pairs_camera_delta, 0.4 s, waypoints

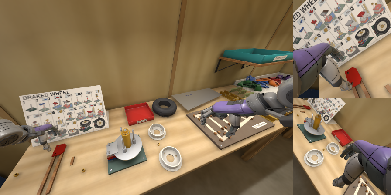R 269 117 382, 0 84 54, -69 -39 61, 70, tips 15 4 125, 24 89 125, 6 89 125, -10 40 66. L -484 224 506, 0 84 54, 32 51 -80, 76, tips 15 -1 124, 24 -92 126, 6 -92 125, -10 -40 66. Base. Head 1 33. Camera 1373, 0 -84 -54

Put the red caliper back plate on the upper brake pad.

R: position x=+0 y=+0 z=+0 thumb thumb_x=+0 thumb_y=-1 thumb_z=+0 index index_x=+0 index_y=+0 index_z=+0 middle middle_x=+0 middle_y=+0 middle_z=+0 ring ring_x=+0 ring_y=+0 ring_z=+0 | L: position x=-1 y=+61 z=+37 rotation rx=+0.5 ry=+0.0 rz=+0.0 grip=+1 thumb thumb_x=+0 thumb_y=+0 thumb_z=+0 index index_x=+0 index_y=+0 index_z=+0 middle middle_x=+0 middle_y=+0 middle_z=+0 ring ring_x=+0 ring_y=+0 ring_z=+0 | base forward=+0 left=+0 turn_left=+0.0 | head pan=+0.1 tilt=-0.1
